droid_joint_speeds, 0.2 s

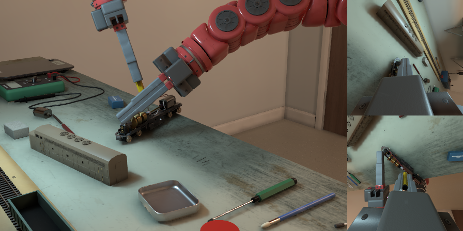R joints -11 33 21 -10 4 -24 -5, 589 -251 949, -15 29 -95, -48 -86 -18, 10. L joints -28 9 -10 14 -48 -12 111, 654 -185 899, 79 -22 -57, 43 -45 78, 0. Torso joints 833. Camera 991 447 1140, -54 -78 -32, -82 58 -3

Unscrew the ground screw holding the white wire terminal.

[0.00, 0.00, 0.00, 0.00, 0.00, 0.00, 0.00, 0.99, 0.00, 0.00, 0.00, 0.00, 0.00, 0.00, 0.00, 1.00, 0.000]
